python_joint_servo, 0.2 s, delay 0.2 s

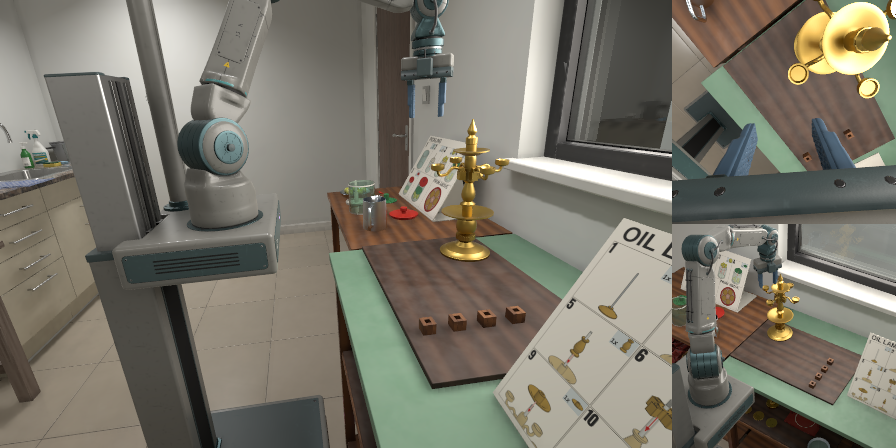R joints -41 22 -45 94 17 71 112, 545 58 394, 0 1 -100, 87 -50 0, 55. Torso joints 605. Base. Camera 223 -772 422, 10 94 -32, 99 -13 -6
arm.servo_j([-0.720, 0.387, -0.793, 1.637, 0.296, 1.237, 1.963])
arm.gripper.move(0.055)
torso.move(0.605)
base.move(0.000, 0.000, 0.000)

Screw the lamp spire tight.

arm.servo_j([-0.744, 0.353, -0.801, 1.677, 0.272, 1.228, 1.979])
